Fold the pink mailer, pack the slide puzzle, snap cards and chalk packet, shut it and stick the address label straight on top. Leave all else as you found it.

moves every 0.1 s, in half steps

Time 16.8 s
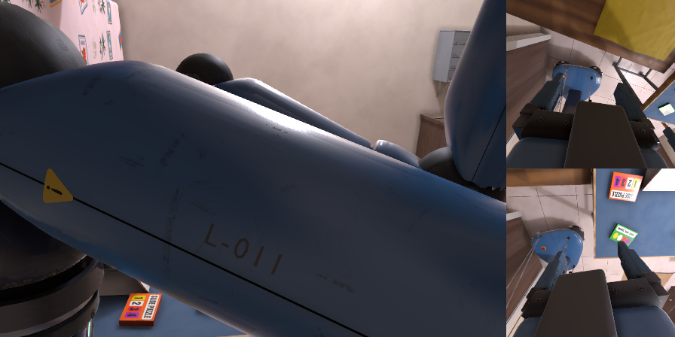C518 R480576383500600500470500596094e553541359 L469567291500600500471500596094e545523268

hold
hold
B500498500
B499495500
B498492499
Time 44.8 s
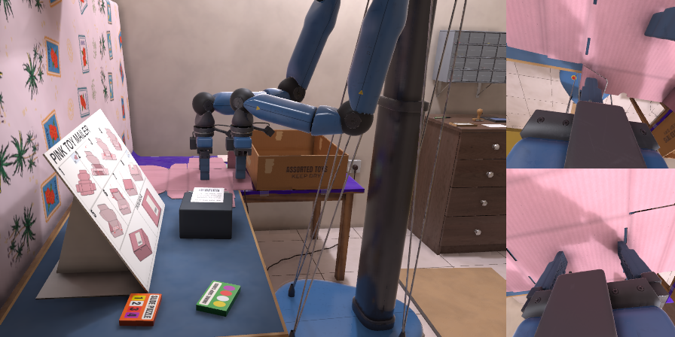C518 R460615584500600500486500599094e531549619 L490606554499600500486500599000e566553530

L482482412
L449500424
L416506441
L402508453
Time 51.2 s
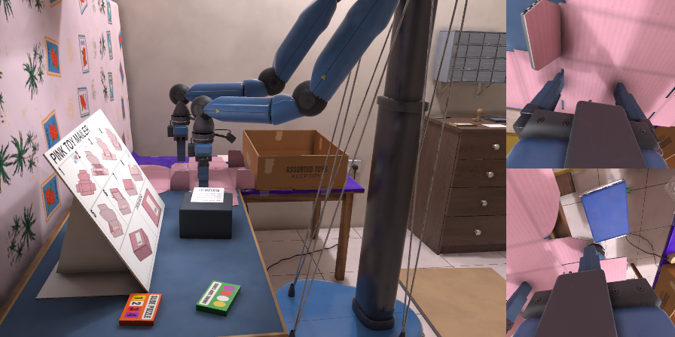C518 R436613616500600500486500599000e514542626 L461615563499600500486500599093e536543539

hold
hold
hold
R496502499
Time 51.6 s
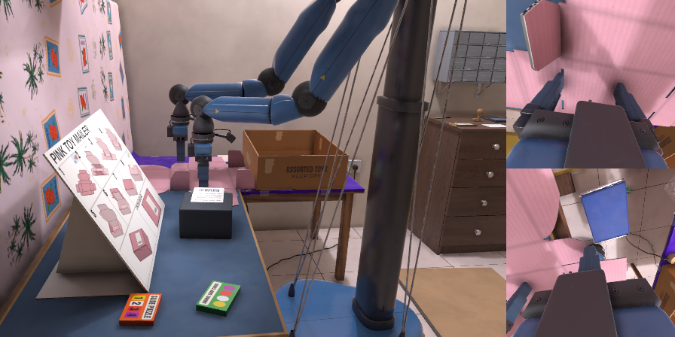C518 R436613616500600500486500599000e514542626 L461615563500600500486500599093e536543539

R494504499
hold
hold
hold
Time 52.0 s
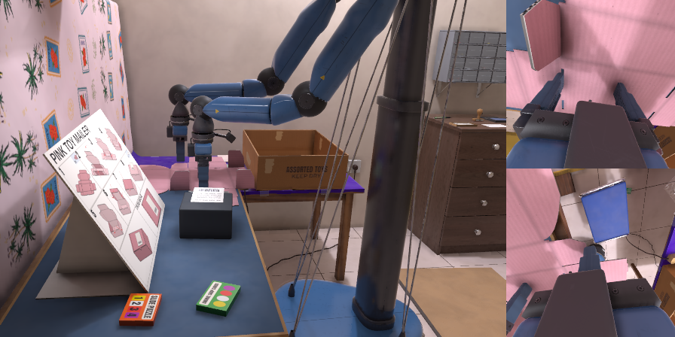C518 R436613616500600500486500599000e514542626 L461615563500600500486500599093e536543539

R496476499 L502498498
R498456502 L502476498
R498476508500498500500 L504470509500498500500
R503508515500496500500 L510482519500496500500
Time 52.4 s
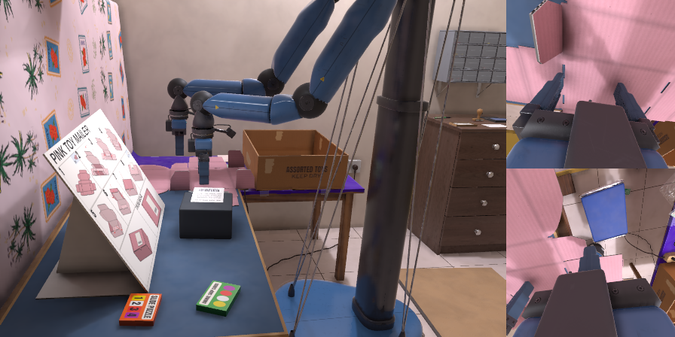C518 R435609617500600500485500599000e514542627 L462611564501600500485500599094e537544539

R504526511500496500500 L509508516
R503532505 L503528507
R498520502 L498532500
R498506500 L498528498
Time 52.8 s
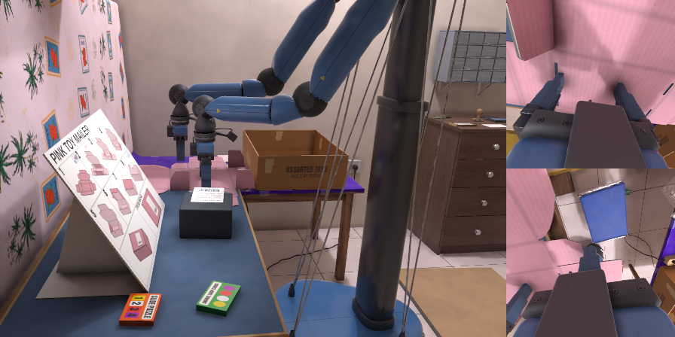C518 R436613618500600500484500599000e514542627 L463615566500600500484500599093e537543540

L500522498500498502500
hold
hold
hold
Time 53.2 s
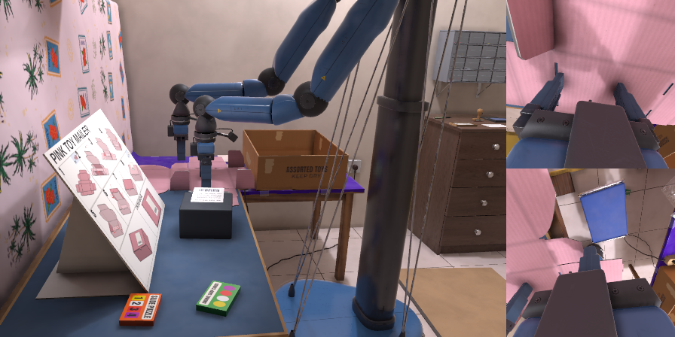C518 R436613618500600500484500599000e514542627 L463615566500600500484500599093e537543540

hold
hold
R494504501
hold
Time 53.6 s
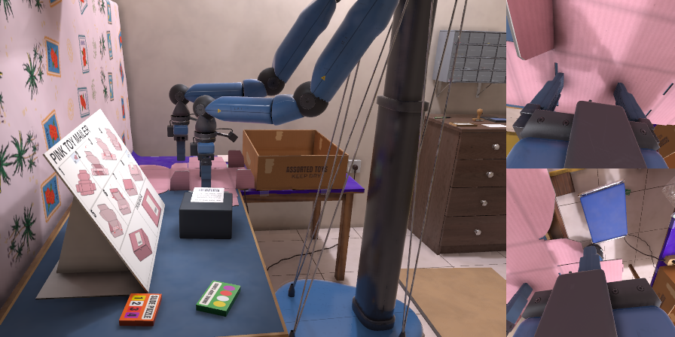C518 R436613618500600500484500599000e514542627 L463615566500600500484500599093e537543540

hold
hold
R498514500
R498526498
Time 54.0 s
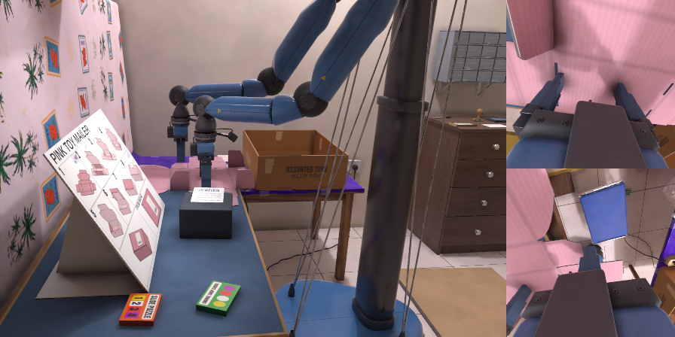C518 R436615618500600500484500599000e513542627 L463615566500600500484500599093e537543540

R497522493
R496510489
R498500491
R497496495
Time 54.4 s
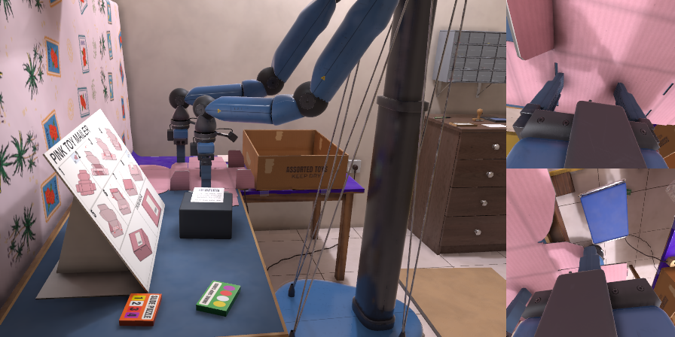C518 R436616617500600501484499599000e513541626 L463615566500600500484500599093e537543540

R497494495
R497488493
R498480491
R498474489
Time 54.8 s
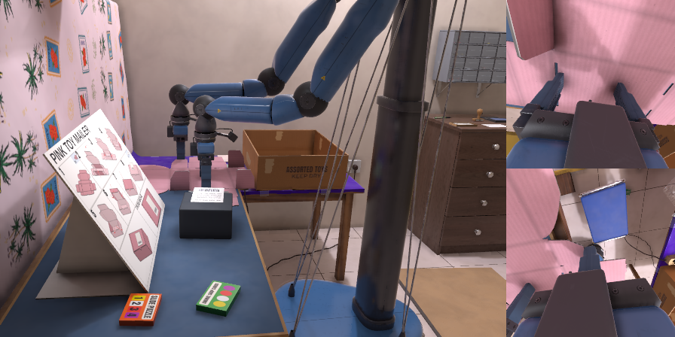C518 R436613616500600501484499599000e514542626 L463615566500600500484500599093e537543540

R499472487
R499472484
R500476480
R501482474
